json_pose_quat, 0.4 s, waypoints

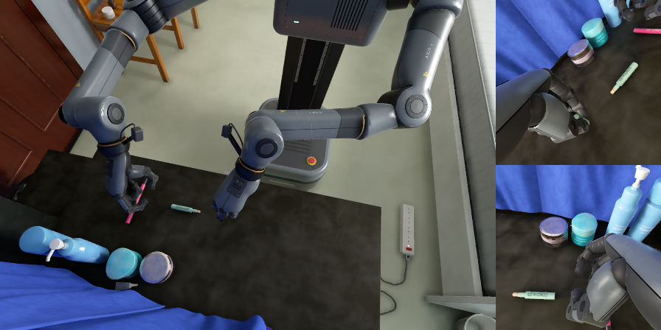R 641 -349 828, -2 49 -87, 95 -28 -17, 12, tips 17 27 107, 26 66 109, 6 44 75, -13 40 67. L 617 -156 809, 1 -7 -100, -94 34 -3, 2, tips 17 -39 124, 24 -57 125, 6 -58 125, -13 -40 61. Camera 801 -58 1462, -42 -10 -90, -22 98 0
{"right": {"position": [0.641, -0.349, 0.828], "rotation": [0.210, -0.787, -0.564, -0.138], "gripper": 0.012, "thumb": [0.017, 0.027, 0.107], "index": [0.026, 0.066, 0.109], "middle": [0.006, 0.044, 0.075], "ring": [-0.013, 0.040, 0.067]}, "left": {"position": [0.617, -0.156, 0.809], "rotation": [0.017, 0.574, -0.818, 0.033], "gripper": 0.002, "thumb": [0.017, -0.039, 0.124], "index": [0.024, -0.057, 0.125], "middle": [0.006, -0.058, 0.125], "ring": [-0.013, -0.040, 0.061]}}

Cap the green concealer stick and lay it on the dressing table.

{"right": {"position": [0.640, -0.323, 0.818], "rotation": [0.118, -0.805, -0.577, -0.074], "thumb": [0.017, 0.026, 0.107], "index": [0.025, 0.067, 0.109]}, "left": {"position": [0.621, -0.130, 0.858], "rotation": [0.094, 0.570, -0.803, 0.148], "gripper": 0.000, "thumb": [0.017, -0.047, 0.121], "index": [0.024, -0.052, 0.123], "middle": [0.006, -0.053, 0.123], "ring": [-0.013, -0.041, 0.058]}}
